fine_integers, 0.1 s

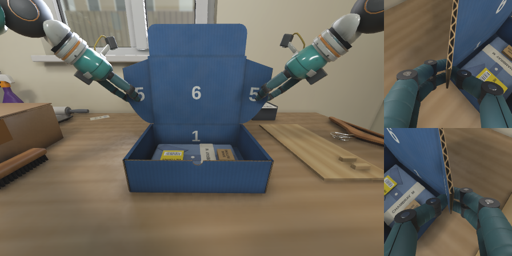R 617 -193 932, 53 48 -70, 66 -75 -1, 0, tips 0 -7 144, 12 6 146, -12 8 146. L 623 163 927, 51 -50 -70, -70 -72 1, 0, tips 0 8 144, 12 -5 145, -12 -6 145. Base. Head 0 22. Camera 195 0 1007, 93 0 -38, 0 -100 0
61661,-19347,93150,-24936,-9309,-10372,0,0,-658,14403,1152,616,14570,-1151,796,14599,62286,16348,92749,24553,-9886,10283,0,0,839,14400,1152,-480,14499,-1151,-569,14522,0,0,0,-5,3855

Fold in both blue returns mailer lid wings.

60715,-16706,92954,-25776,-4530,-9929,0,0,1840,12843,1151,-1426,13476,-1151,-1502,13413,61140,13703,92655,25477,-5112,9818,0,0,-1695,12843,1152,1562,13393,-1152,1573,13372,19,12,1,-5,3855
